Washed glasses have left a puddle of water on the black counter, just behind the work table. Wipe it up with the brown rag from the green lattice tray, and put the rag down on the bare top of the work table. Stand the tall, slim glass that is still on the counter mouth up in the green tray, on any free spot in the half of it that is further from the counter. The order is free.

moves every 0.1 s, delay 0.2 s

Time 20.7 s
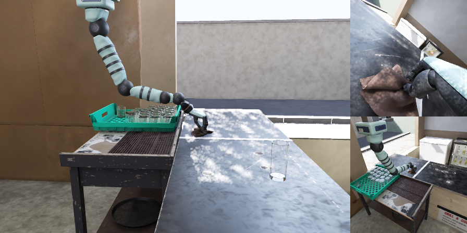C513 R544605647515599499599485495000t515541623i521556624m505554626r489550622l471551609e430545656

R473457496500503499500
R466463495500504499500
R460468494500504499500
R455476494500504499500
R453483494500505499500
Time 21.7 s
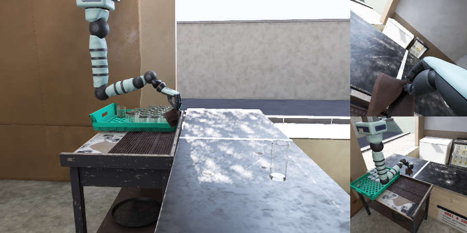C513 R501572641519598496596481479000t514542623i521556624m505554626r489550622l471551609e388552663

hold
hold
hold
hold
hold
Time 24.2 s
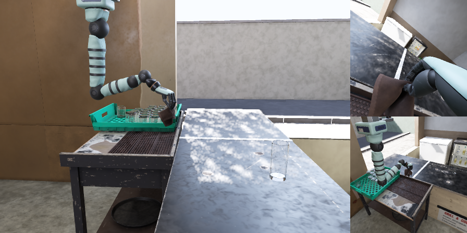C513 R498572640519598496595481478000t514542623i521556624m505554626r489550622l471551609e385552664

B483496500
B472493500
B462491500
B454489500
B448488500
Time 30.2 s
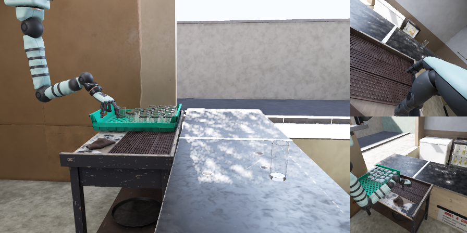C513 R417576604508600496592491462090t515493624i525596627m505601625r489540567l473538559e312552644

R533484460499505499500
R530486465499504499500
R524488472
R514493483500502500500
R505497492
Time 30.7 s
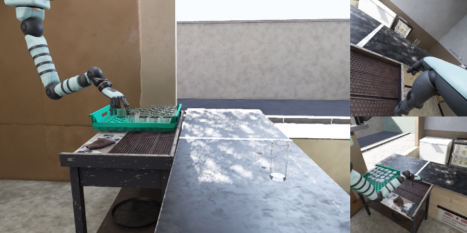C513 R436567582510599495588488454090t515493624i525596627m505601625r489540567l473538559e335545630

hold
hold
hold
hold
B501500500
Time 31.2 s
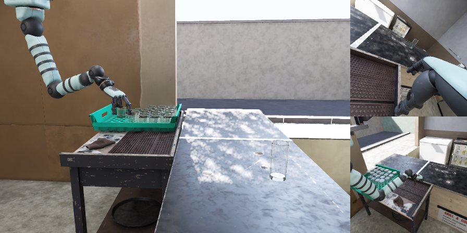C513 R437566580510599495588489453090t515493624i525596627m505601625r489540567l473538559e337544629

B504499500
B510496500
B516493500
B522490500
B528488500
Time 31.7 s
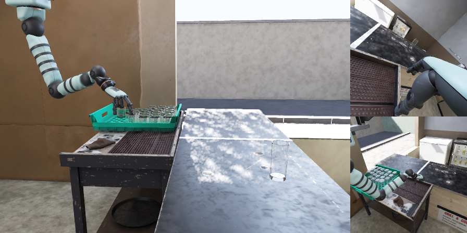C513 R440566579510599494588488453090t515493624i525596627m505601625r489540567l473538559e339544629

B534486500
B540484500
B544482500
B549480500
B553478500
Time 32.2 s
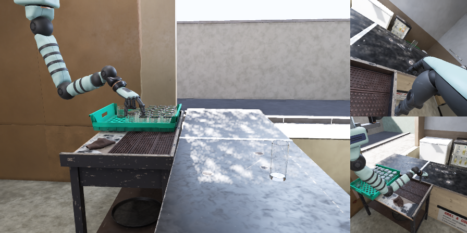C513 R457566570510599494588488453090t515493624i525596627m505601625r489540567l473538559e355544620

B557476500
B559475500
B562474499
B564473499
B565473500
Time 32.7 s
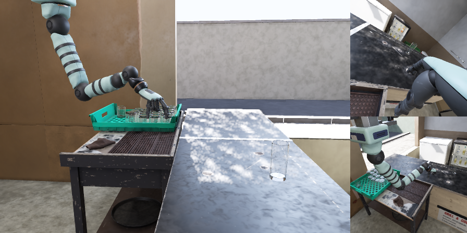C513 R487566555510599494588488453090t515493624i525596627m505601625r489540567l473538559e384544606

B566473500
B566472500
B565472500
R500500500 B564473500
B562474500
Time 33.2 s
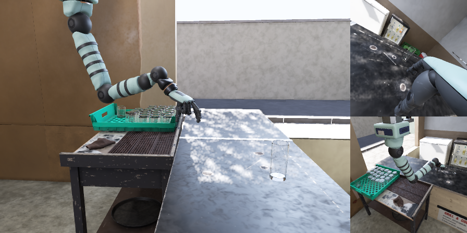C513 R522566537510599494587488453090t515493624i525596627m505601625r489540567l473538559e418544588

B560475500
B557476500
B554478500
B550479500
B545481500
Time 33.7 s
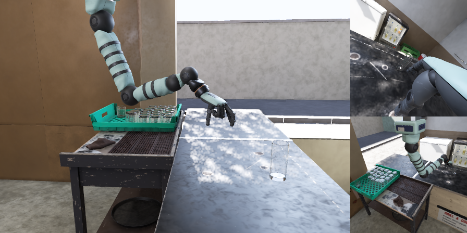C513 R557566519510599494587488453090t515493624i525596627m505601625r489540567l473538559e457544569

B540483500
B535486499
B530488499
B524490500
B518492500
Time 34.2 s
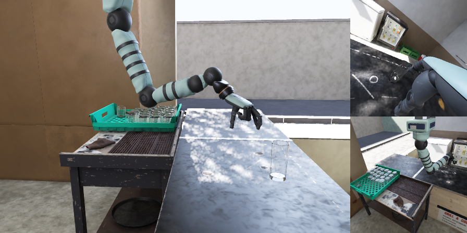C513 R576566509510599494587488453090t515493624i525596627m505601625r489540567l473538559e474544560

B511495500
B505498500
hold
hold
hold
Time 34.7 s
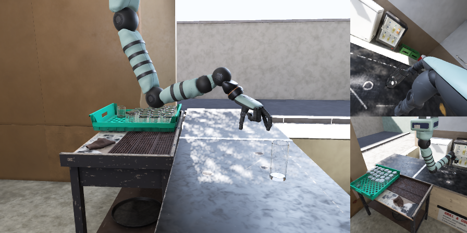C513 R583566506510599494587489453090t515493624i525596627m505601625r489540567l473538559e483544555

hold
R514504494501500501500t500501500i501507498m500499500
R529508488502499503500i500503498
R540508483502499505500t500504501i501504499m500498500r500500499
R542510482503499506500t501500500i500505499m500499500
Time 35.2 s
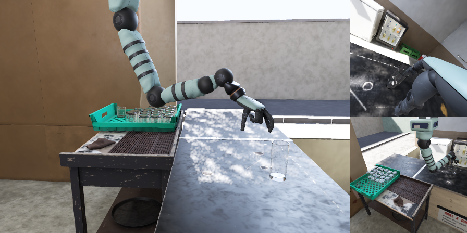C513 R589568503508600496588491453090t515494624i525599627m505600625r489540567l473538559e488541552

R538509485503499505500t500499500i500502499
R530507487502500503500t500503500i500501499m500498500
R517505493t500511501i500498500m500495500r500500498l500500498
Rt500518502i500497501m500492500r500500497
R500501500t500495499i501505498m500503500r500500501l500500501
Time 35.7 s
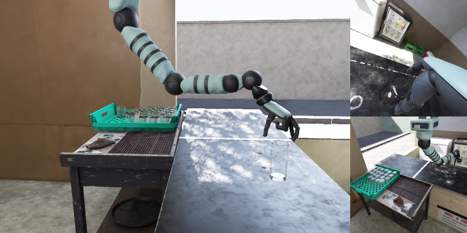C513 R606572496500600500589500454082t515500625i525596627m505597625r489540565l473538559e507526543

Ri501506498
R500501500t500491498i501507498m500503500
R500510500i500501499
R500520500i500495500m500498500
R500525501t500506501i500496501m500497500r500500499
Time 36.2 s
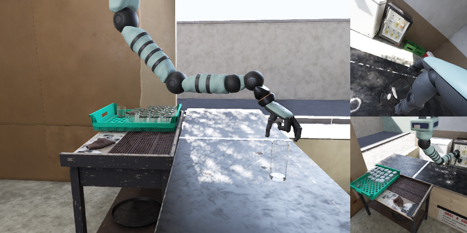C513 R606574496500600500589500454087t515497624i525601625m505597625r489540566l473538560e507526543

R500524501499499500500t499500500i500498500m500499500r500499500
R500516501t500499500r500500501
R500506500500500500500m500501500r500500501
hold
Rt500499500
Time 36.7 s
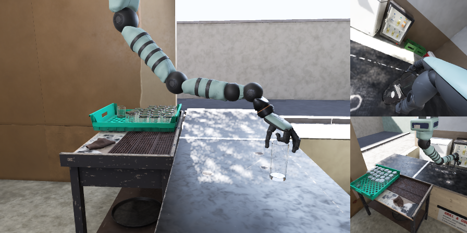C513 R606584497500600500589500455083t515498624i525596626m505596625r489540567l473538560e507526543

Rt500501500i500499500m500499500
Rt500504500i500496500m500496500
Ri500496500m500495500
Rt500504500i500496500m500495500
Rt500504500i500495500m500495500
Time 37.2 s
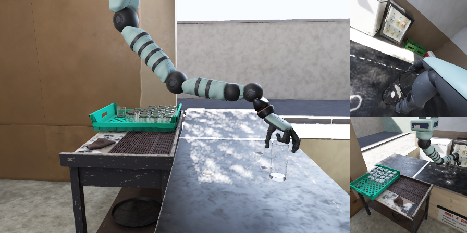C513 R606584496500600500589500454078t515500625i525594626m505594625r489540567l473538560e507526543

Rt500504500m500495500
Rt500504500i500496500m500495500
Rt500504500i500495500m500495500
Rt500504500m500495500
Rt500504500i500495500m500495500
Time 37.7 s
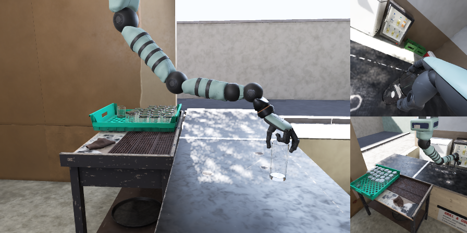C513 R606584496500600500589500454064t515507625i524586625m505585625r489540567l473538560e507526543

Rt500504500i500495500m500495500
Rt500499500i500495500m500499500
Rt500507500i500497500m500497499r500500499
Rt501518498i500494499m500492498r500500497l500500498
Rt502528496i499489499m500488497
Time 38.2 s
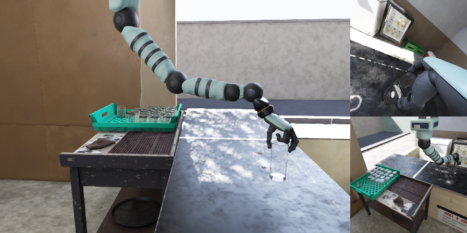C513 R606584496500600500589500454059t515508625i524582626m505581626r489540567l473538560e507526543

Ri499488499m500488497r500500497l500500497
Rt502527496i499485499m500485497r500500497
Rt502527495r500500497l500500498
Ri499486498r500500497l500500498
R500499500
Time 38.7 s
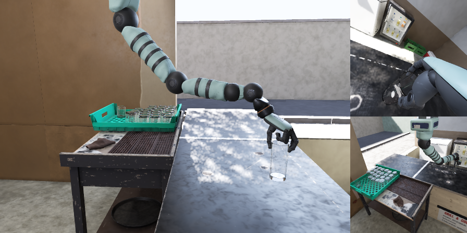C513 R606584496500600500589500454055t515511624i524581626m505580625r489540562l473538556e507526543

R500492500m500486497r500501497l500500498
R501482501
R503470503r500501498l500501498
R503460508500499500500
R506457518500497500500r500501499l500501498
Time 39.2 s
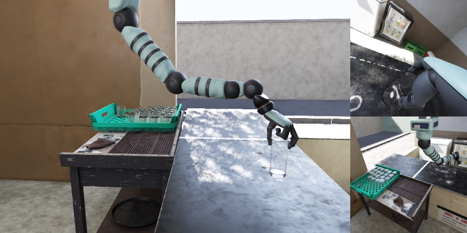C513 R606579497500600500589500454055t515511624i524581625m505580625r488541558l473538553e507526544

R510460528500495500500
R513469538500493500500
R514478544500492501500r500501499l500501499
R514485548501492501500
R516487548501492500500
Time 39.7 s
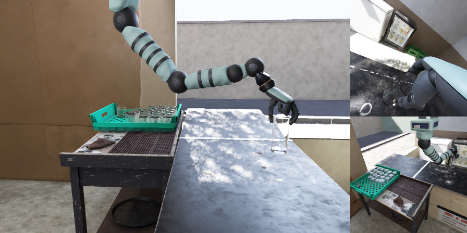C513 R611559511500600499593499462055t515511624i524581625m505580625r488542556l473539551e509526548

R513490540500493500500
R510492531500494500500
R506496518
hold
hold
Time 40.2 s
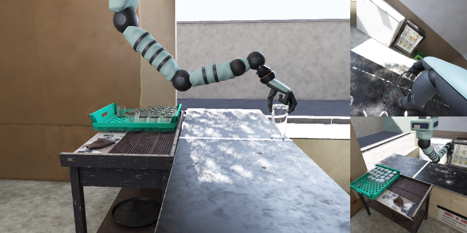C513 R617554532500600500597500474055t515511624i524581625m505580625r488543556l472540551e513525556

R500499499
R500499500
B499501500
B496503500
B493506500
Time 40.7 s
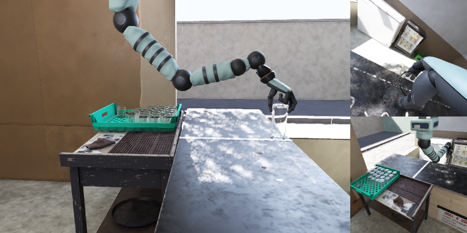C513 R618554533500600500597500474055t515511624i524581625m505580625r488543556l472540551e514525557

B490509500
B487511500
B483513500
B480516500
B478519500
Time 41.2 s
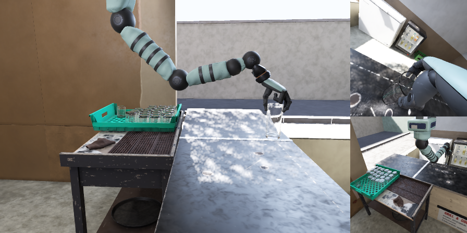C513 R612554539500600500597500474055t515511624i524581625m505580625r488543556l472540551e508525562

B475521500
B472523500
B470526500
B467528500
B464530500
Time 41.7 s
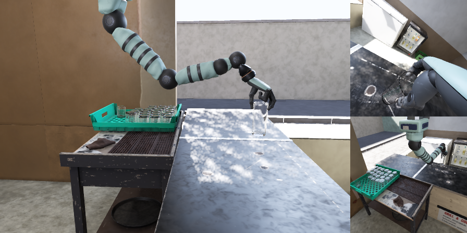C513 R598554552500600500597500474055t515511624i524581625m505580625r488543556l472540551e494525575

B462532500
B460534500
B458536500
Rt503528495 B456537500
B453539500
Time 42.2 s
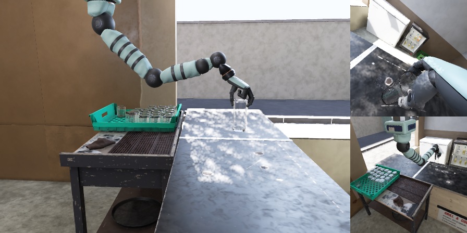C513 R581554569500600500597500474055t515511624i524581625m505580625r488543556l472540551e479525591

B451540500
B450542500
B449543500
B448544500
B446545500
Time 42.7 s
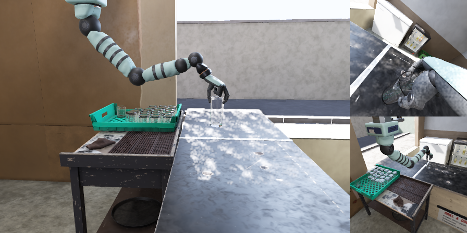C513 R553554596500600500597500474055t515511624i524581625m505580625r488543556l472540551e449525620

B445546500
B444547501
B444548501
B443548500
B443548500
